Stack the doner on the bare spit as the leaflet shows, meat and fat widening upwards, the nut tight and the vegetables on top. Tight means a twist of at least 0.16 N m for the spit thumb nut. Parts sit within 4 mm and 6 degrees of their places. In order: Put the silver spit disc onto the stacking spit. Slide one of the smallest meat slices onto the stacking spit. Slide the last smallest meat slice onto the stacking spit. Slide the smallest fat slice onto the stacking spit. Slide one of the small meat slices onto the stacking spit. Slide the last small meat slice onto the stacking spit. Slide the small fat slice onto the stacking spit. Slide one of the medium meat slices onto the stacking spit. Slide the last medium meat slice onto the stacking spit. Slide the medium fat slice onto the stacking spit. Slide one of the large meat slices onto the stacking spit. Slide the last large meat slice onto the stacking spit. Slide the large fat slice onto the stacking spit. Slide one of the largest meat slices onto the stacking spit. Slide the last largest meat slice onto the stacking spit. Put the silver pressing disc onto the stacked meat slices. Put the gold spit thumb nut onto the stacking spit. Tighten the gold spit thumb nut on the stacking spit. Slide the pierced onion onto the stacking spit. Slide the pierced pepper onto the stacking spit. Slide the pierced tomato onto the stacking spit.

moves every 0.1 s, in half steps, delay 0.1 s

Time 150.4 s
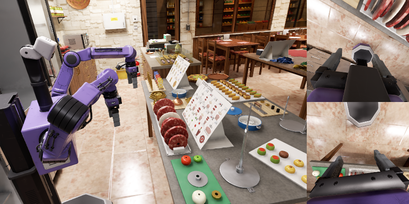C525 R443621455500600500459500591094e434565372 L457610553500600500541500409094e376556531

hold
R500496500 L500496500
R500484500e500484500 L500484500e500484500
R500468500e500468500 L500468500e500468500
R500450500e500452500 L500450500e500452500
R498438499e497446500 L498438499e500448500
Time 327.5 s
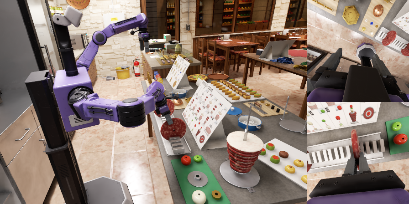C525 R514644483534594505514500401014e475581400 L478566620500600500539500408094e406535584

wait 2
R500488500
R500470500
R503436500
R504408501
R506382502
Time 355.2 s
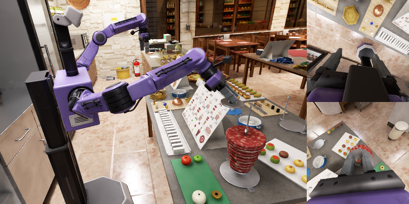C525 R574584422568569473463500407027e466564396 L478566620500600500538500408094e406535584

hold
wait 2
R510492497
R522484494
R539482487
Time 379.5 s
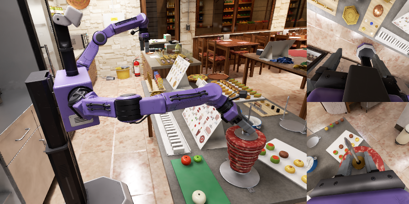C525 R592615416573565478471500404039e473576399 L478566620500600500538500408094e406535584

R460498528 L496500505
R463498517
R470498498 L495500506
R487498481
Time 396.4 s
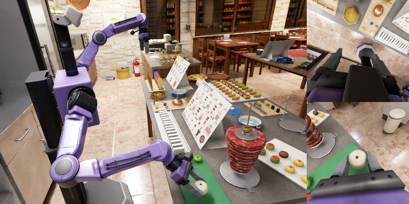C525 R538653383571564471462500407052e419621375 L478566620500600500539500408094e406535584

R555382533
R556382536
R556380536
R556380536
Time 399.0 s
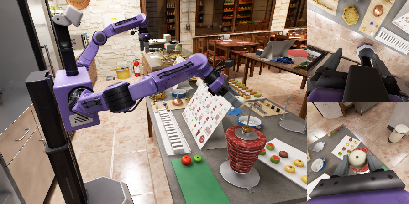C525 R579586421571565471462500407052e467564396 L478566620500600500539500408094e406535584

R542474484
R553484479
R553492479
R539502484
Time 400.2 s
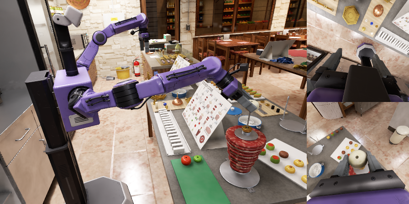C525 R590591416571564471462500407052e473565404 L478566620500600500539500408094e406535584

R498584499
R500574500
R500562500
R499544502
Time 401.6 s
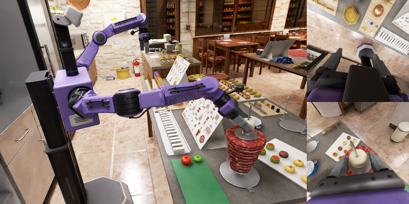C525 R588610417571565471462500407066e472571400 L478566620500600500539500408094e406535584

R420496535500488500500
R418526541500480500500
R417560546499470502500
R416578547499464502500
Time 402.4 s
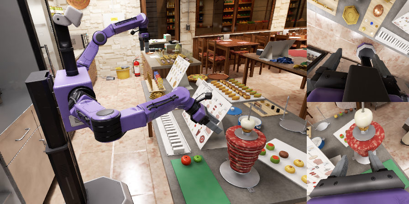C525 R562622431576564491489500401062e456583381 L478566620500600500539500408094e406535584

R437612535500470500500
R446616530500474500500
R459618522500480500500
R470614518500486500500
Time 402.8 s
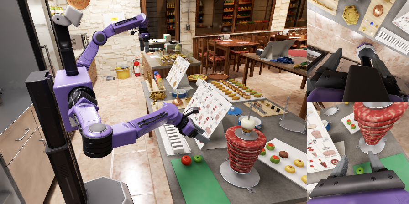C525 R550640437577564506508500400062e448592376 L478566620500600500539500408094e406535584

R483596510
R491572506
R497546500
R500526500
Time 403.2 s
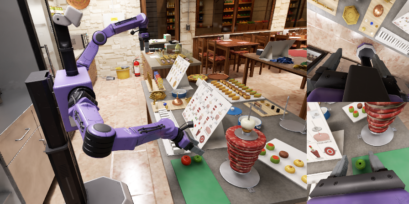C525 R546659439576564510514500401062e451591378 L478566620500600500539500408094e406535584

R500512500
hold
hold
hold
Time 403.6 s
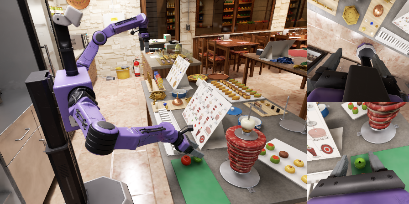C525 R546661439576564510514500401062e452591378 L478566620500600500538500408094e406535584

R500510500
R500524497500498500500
R500540497
R501548498
R500546500
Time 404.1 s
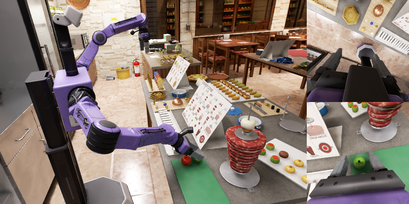C525 R547665439576564511515500401062e455590380 L478566620500600500539500408094e406535584

R499536502
R499522502
hold
hold
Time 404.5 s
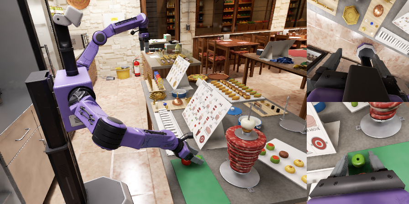C525 R546671439576564511515500401062e458589382 L478566620500600500539500408094e406535584

R500500500502500501475
hold
hold
hold
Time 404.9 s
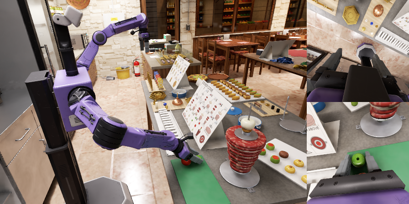C525 R547671439576564511515500401041e458589382 L478566620500600500539500408094e406535584

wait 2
R500484500
R500466500
R501436498498502499500
R502410497498504499500
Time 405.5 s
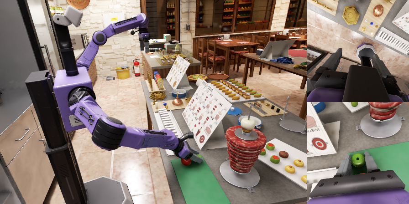C525 R547669439576564511515501401041e456589381 L478566620500600500539500408094e406535584

R512386494500510500500
R520374490500514500500
R528368486500520500500
R530366482499522502500
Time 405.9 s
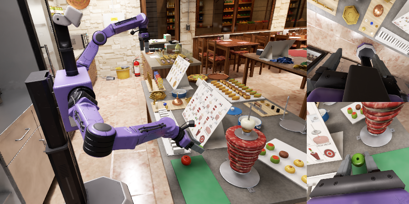C525 R549649438576564507509500400041e449592377 L478566620500600500539500408094e406535584

R532364484499524502500
R532364484500524500500
R532364484500524500500
R533364482500524500500
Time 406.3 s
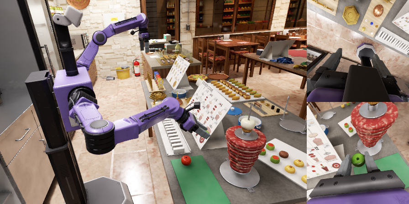C525 R553629435576565498497500400041e451588378 L478566620500600500539500408094e406535584

R535366479500524500500
R542368476498524499500
R555380469498526499500
R571392460498526499500
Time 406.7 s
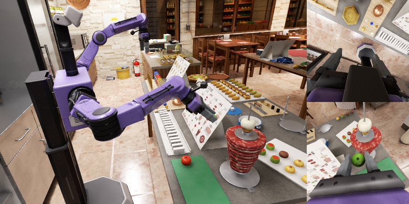C525 R559606432575565487483500401041e456578382 L478566620500600500539500408094e406535584

R584412453500526500500e546442559
R589430449500524500500e545452563
R575454456500518500500
R554470467500512497500
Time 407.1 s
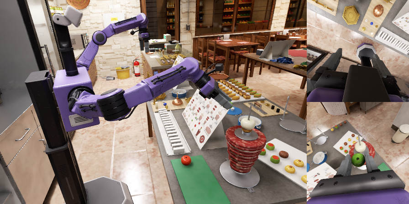C525 R573590425572565476468500405041e464567392 L478566620500600500539500408094e406535584

R527482483500506497500
hold
R502498497
hold
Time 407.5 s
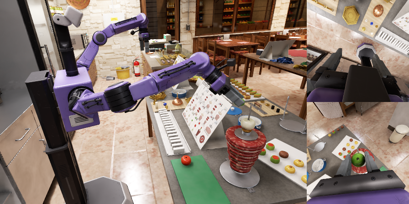C525 R580586420571565472463500407041e467564397 L478566620500600500538500408094e406535584

hold
R500500500
hold
hold
R510490497
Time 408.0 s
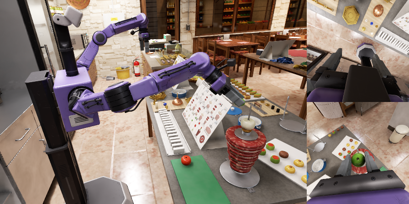C525 R580586420571565472463500407041e467564397 L478566620500600500539500408094e406535584

R520482493
R538480486
R549486481
R547496483
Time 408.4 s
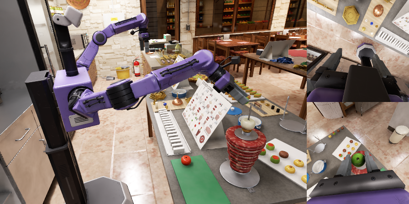C525 R584583419571565472463500407041e469563400 L478566620500600500539500408094e406535584

R538504486498500499500
R522510491
R508514496
R500522500
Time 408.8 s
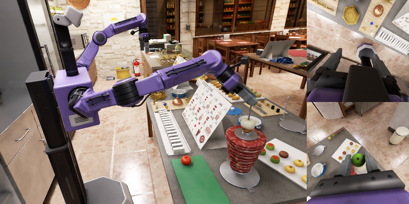C525 R590584416571565472463500407041e473563405 L478566620500600500539500408094e406535584

R498530499
R498546499
R500560500
R500566500
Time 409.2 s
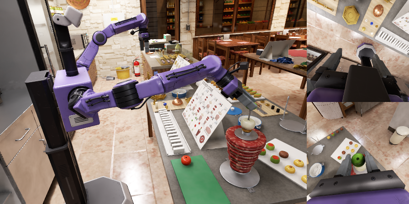C525 R590590416571564471463500407041e473565404 L478566620500600500539500408094e406535584

R500562500
R500546500
R499534502500500500514
R498518499500500500513
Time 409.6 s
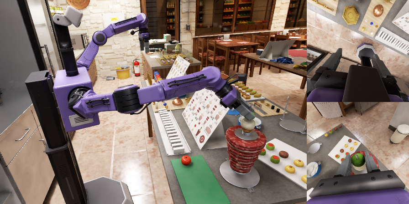C525 R590600416571564471463500407041e473568402 L478566620500600500539500408094e406535584

R498508499
hold
hold
hold
R489494505
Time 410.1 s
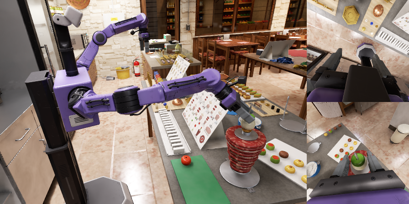C525 R590602416571565471463500407054e473569401 L478566620500600500539500408094e406535584

R475486511
R450476521
R430474528500498500516
R413498531500492500500
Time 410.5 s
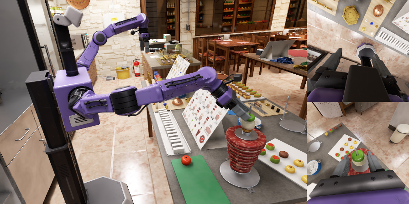C525 R585599418571564471463500407056e471568399 L478566620500600500539500408094e406535584

R405530532500486500500
R400560531502482501500
R399572533502480501500
R396576533502480501500
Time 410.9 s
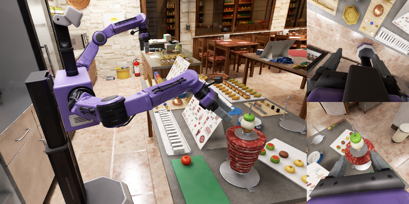C525 R569604424573564477471500404070e462573388 L478566620500600500539500408094e406535584

R396576533500478500500
R396578533499480502500
R400582531499480502500
R409592530500482503500
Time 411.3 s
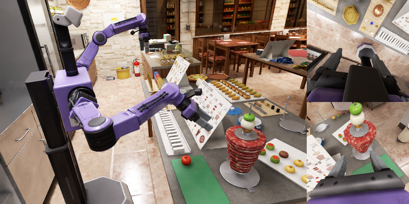C525 R551617429576564486483500402070e452587378 L478566620500600500539500408094e406535584

R417602526502482501500
R429610522502484501500
R437616518500488500500
R452616515500490500500
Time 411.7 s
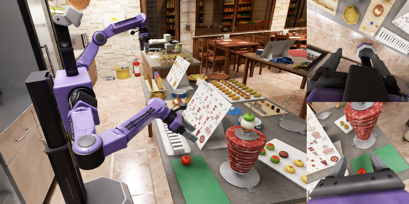C525 R537634434577564494493500400070e441600374 L478566620500600500539500408094e406535584

R462614512500492500500e478512496
R477596508e494500498
R488574503
R497546500
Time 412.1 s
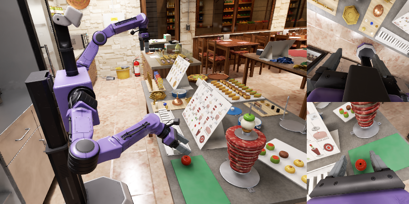C525 R531652435577564497497500400070e436604373 L478566620500600500539500408094e406535584

R500528500
R500514500
hold
hold
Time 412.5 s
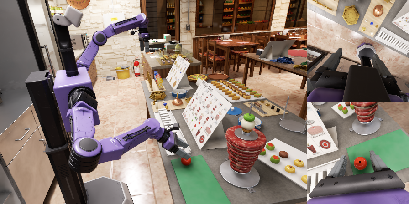C525 R531657435577564498497500400070e438603373 L478566620500600500539500408094e406535584

hold
R500508500
R501520498
R500536497
R501546496
R500552497
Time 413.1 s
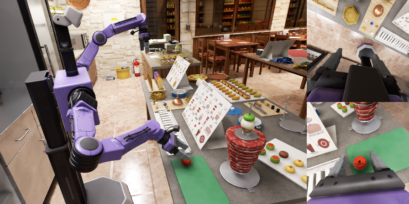C525 R531660435577564497497500400070e439602373 L478566620500600500539500408094e406535584

R500552500
R500542500
R502530501
R500518500
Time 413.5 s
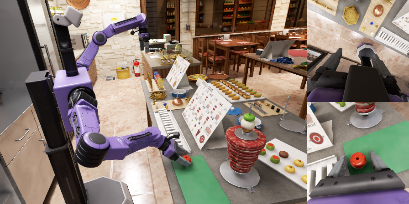C525 R531669435577564498497500400070e444598375 L478566620500600500539500408094e406535584

hold
hold
R500500500499500502475
hold
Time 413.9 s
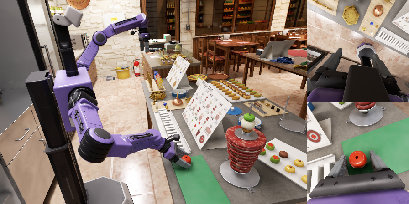C525 R531671435577564498497500400070e447596376 L478566620500600500539500408094e406535584

hold
hold
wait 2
R498486499
R500468500
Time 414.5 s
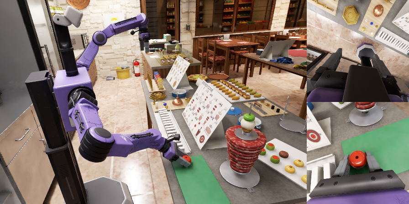C525 R531671435576565497497500400049e447595376 L478566620500600500539500408094e406535584

R502440501
R503416500
R516396495501504498500
R527384490500508500500
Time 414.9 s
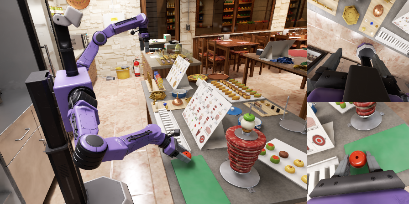C525 R532663435576565497497500400049e440601374 L478566620500600500539500408094e406535584

R541378488500512500500
R547378487500514500500
R551376485500514500500
R549376484500512500500
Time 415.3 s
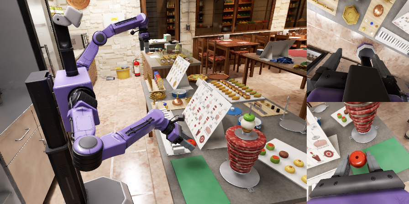C525 R537643433576565493491500400049e441601374 L478566620500600500539500408094e406535584

R547374483498512499500
R546376484498512499500
R548376485498514499500
R548376485500514500500
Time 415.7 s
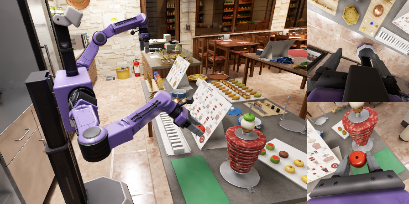C525 R546622430575565487484500401049e447593376 L478566620500600500539500408094e406535584

R551378485500514500500
R557382483500514500500
R573396479501516498500
R589414473501516498500
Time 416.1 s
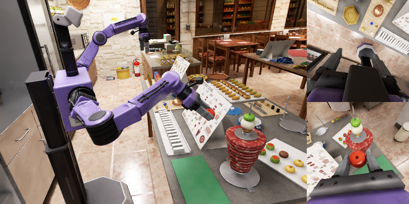C525 R555601428574565481476500403049e455580380 L478566620500600500539500408094e406535584

R603440471498516499500
R605460472498516499500
R585480478498512499500
R559488484500508497500
